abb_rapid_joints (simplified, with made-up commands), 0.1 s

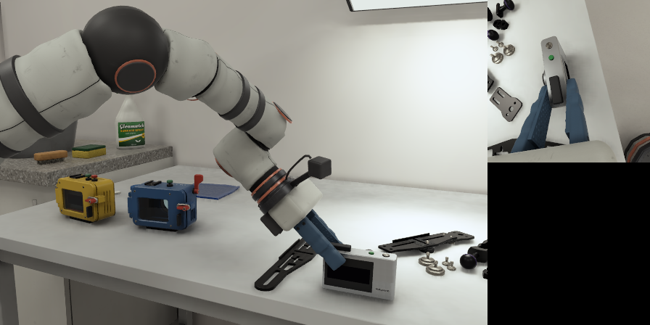R joints -32 130 79 -97 64 101, 419 -542 53, 4 -72 -70, -100 -6 0, 25. Torso joints 590. Camera -174 -678 298, 89 42 -17, 43 -90 0
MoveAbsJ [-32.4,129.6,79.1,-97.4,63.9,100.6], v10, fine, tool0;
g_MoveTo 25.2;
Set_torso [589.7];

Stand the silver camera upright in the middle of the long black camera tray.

MoveAbsJ [-28.6,129.7,79.0,-96.7,66.5,97.6], v200, fine, tool0;
g_MoveTo 0.3;
